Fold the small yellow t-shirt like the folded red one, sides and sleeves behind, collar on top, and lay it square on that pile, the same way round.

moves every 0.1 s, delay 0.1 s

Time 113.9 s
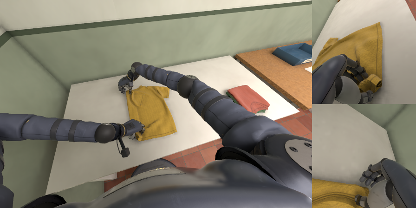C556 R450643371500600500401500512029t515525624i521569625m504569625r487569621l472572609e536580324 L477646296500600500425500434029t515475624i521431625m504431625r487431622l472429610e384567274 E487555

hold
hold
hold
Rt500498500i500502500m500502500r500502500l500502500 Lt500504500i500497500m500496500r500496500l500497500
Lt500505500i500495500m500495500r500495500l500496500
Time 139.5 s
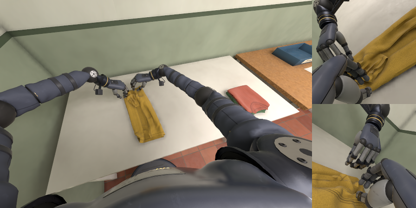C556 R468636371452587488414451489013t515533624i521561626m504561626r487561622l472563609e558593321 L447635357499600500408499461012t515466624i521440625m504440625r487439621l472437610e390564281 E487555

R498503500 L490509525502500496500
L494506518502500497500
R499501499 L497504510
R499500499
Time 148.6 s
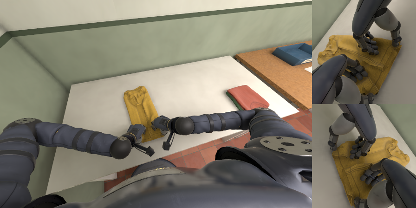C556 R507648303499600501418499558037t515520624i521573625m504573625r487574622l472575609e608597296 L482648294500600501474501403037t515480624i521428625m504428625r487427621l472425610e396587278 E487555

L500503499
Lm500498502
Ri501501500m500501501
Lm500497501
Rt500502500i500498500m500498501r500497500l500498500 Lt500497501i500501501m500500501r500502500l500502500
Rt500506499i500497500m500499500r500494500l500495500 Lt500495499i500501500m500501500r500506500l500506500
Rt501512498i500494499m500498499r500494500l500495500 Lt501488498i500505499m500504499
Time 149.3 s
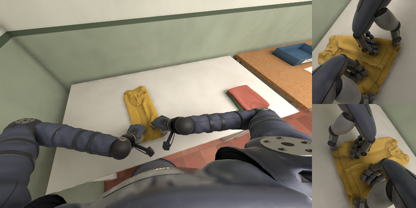C556 R507648303499600501418499558036t515521624i521572625m504572625r487572622l472574609e608597296 L482648294500600501474501403036t515479625i521427626m504428625r487428621l472426610e396587278 E487555

Rt501517496i500491498m500496498r500495500l500495500 Lt501485496i500508498m500506499r500506500l500505500
Rm500496499 Lt501487497r500503500
Rt501509498i499493499m500496500r500498500l500497500 Lt500491498i500506499m500504500r500502500l500502500
Rr500498500l500497500 L499503499i500504500m500504500r500502500l500503500
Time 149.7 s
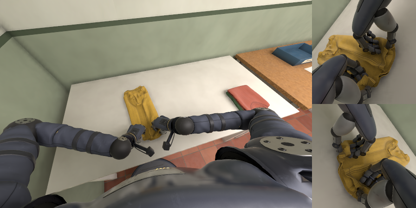C556 R507648302499600501418499558014t516537621i521565624m504568624r487566622l472569609e608597296 L483648294500600501474501403015t517464621i521434624m504433624r487434621l472432610e396587278 E487555

R501503499t500501501i500497500m500498501r500497500 Lt499499500i500502500r500503500
Rt499497501r500497500l500497500 L499504499t499502501m500502501r500503500l500503500
R501503500t499495502i500499501r500497500l500497500 Lt499504502i500500501r500503500l500503500
Rm500499501r500497500
Rt499496502i500501501r500499500 Lm500501501r500502500
R501504499t499494502m500499501r500502500l500503500 Lt500499500i500501500m500502501r500502500l500502500
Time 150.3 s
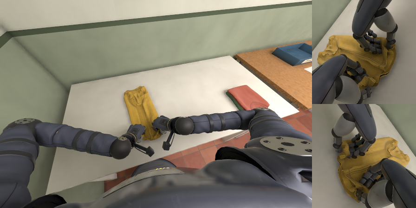C556 R507648303499600501418499558013t516535623i521562625m504565625r487562622l472564609e608597296 L482648294500600501474501403015t516466623i521436625m504436624r487439621l472437610e396587278 E487555

Rt500499501i501500500m500501500r500498500l500499500 Lt500494498i500503499m500503500
Rt500505499i500497500m500499500l500498500 L499503499t501491498i500505499m500504500
Rt501511496i500494498m500497499 Lt501489497i500506499m500504500r500501500
R501503500t501513495i500493498m500496499l501498500 L499504498t501491497m500504500r500501500l501501500
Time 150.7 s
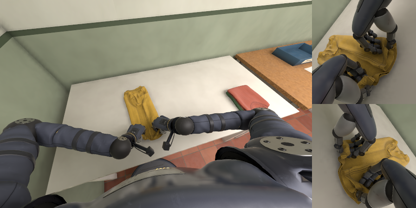C556 R507648302499600501418499558012t515536623i521562625m504565624r487560622l472563609e608597296 L482648294500600501474501403008t516462622i521439624m504438624r487440621l472438610e396587278 E487555

Rt501510496i500493498r500499500 Lt500492497i500506498m500504499r500502500l501502500
Lt500492497m500504499r500502500
R501503499t500505499
Rm500498500r500499500l500499500 L499503499
hold
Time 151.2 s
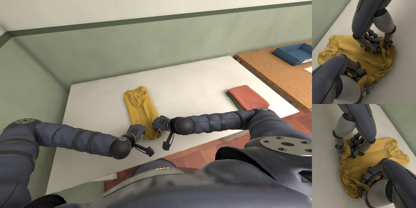C556 R507648302499600501418499558002t516543621i521559624m504562624r487559622l473561609e608597296 L482648294500600501474501403005t516460622i521440624m504440624r487442621l473440610e396587278 E487555

Rt501506498i499494498r500498500l500498500 L499504499r500501500l500501500
Rm500498500 Lm501504500
Lt500492497i499506499
R502504500i500493498
Rt501506498
Lt500491497i500507498m500504499r500501500l500501500
Rt501507498m500498500
Lt500490497
R501502500r500499500l500499500 L499502498i499507498r500501500
R501499500i499492498m500497499 L499499499
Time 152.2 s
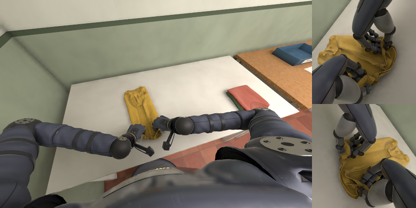C556 R507648303499600501418499558001t516543621i521559624m504561624r487557622l473559609e608597296 L482648294500600501474501403004t516460622i521440625m504441624r487444622l473442610e396587278 E487555

R501494501499501499500t501507497r500498500 L499494500498499500500r500501500l500501500
R500488502498501499500t501508497l500499500 L499488502t500490496m500505499r500501500
R498481504i500492497 L499481504499500500500i500508498
R497476505499500499500l500499500 L498477506498500500500r500501500
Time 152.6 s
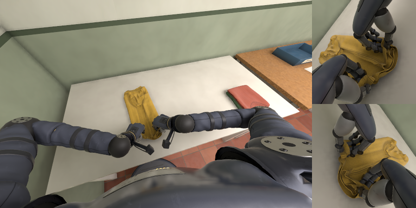C556 R507644303500600499419501559001t516543622i520559625m504560624r487556622l473558609e608596297 L482644294500600499475499403003t516460622i521440625m504442625r487445622l473443610e395585278 E487555

R497475507498500499500m501497499 L497476507498499500500t501489496i500509497l500501500e496480507
R496476509498500499500 L497476509498499500500r500501500
R496477511498501499500 L496477511498500500500m500504498r500501500
R495478513 L495478513
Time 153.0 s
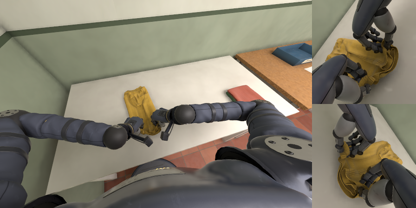C556 R505633306501600496419503559001t516543622i521558625m504559624r487556622l473557609e605592303 L481633298500600496476496403003t516460623i521441625m504443625r487446622l473444610e394578281 E487555

R494480515499500500500 L494479515499500500500
R494481516499500500500 L494481517499499500500
R493482517499500499500 L494482517499499499500
R493483519499500499500 L493483518499500499500
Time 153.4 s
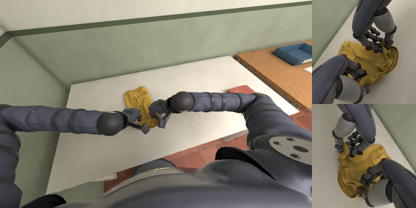C556 R503624313502600495420505559001t516543622i521558625m505559624r487556622l473557609e602588308 L478624304501600494476495403003t516460623i521441625m504443625r487446622l473444610e391570281 E487555

R493484520499501500500 L492484519498500500500e493483498
R492485520499501500500e492489511 L492486520e495483499
R493487521499500500500 L492487521499499500500e495486498
R492489522499500500500 L491489522
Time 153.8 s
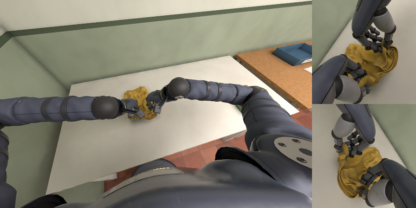C556 R500618322503600493420506560001t516543622i521558625m505559624r487555622l473557609e598584313 L475618313501600492477493403003t516460623i521441625m504443625r487446622l473444610e388563280 E487555

R491490522499500500500 L491490523499499499500
R491490522499501500500 L491491523
R492492523499501500500 L491492523499500500500
R492493523 L491492523499500500500
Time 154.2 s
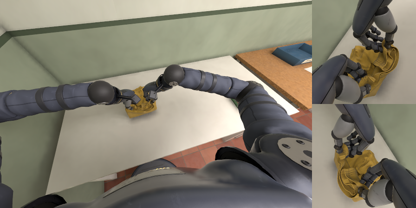C556 R496613331503600491420508560001t516543622i521558625m505559624r487555622l473557609e594581317 L471613323502600490478491403003t516460623i521441625m504443625r487446622l473444610e387559279 E487555

R491495524499500500500 L491495523
R491497524 L490498524499499500500
R491499524499500500500 L490499524e503496503
R491500524499501499500 L491500524499500500500e502494503
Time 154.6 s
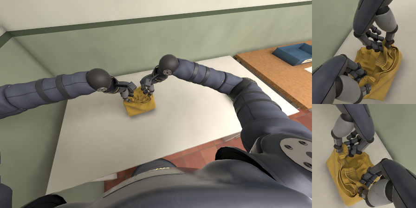C556 R492611342503599489420509560001t516543622i521558625m505559624r487555622l473557609e588580320 L467612333502599488478489403003t516460623i521441625m504443625r487446622l473444610e387558279 E487555

R491501524 L491501524499500500500
R492502524499500500500 L490502524499499500500
R492503525 L490503524499499499500
R491504524499501500500 L491505524
